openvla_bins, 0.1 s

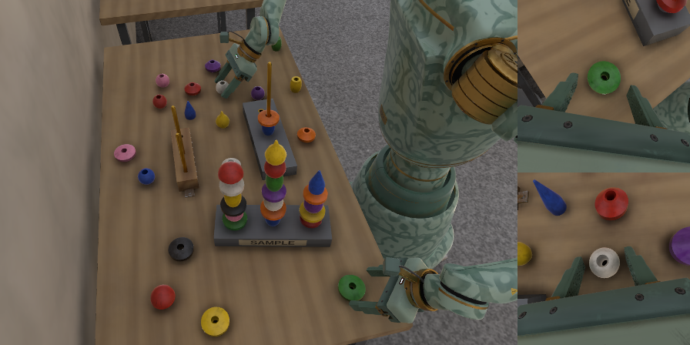R -110 -259 1238, -60 65 46, -34 -73 59, 60. L 214 232 817, -53 22 82, 54 -65 53, 74. Base. Camera 826, 0 -62 -78

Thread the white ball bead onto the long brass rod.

128 128 128 128 128 128 140 128 128 128 128 128 128 172 128 128 128
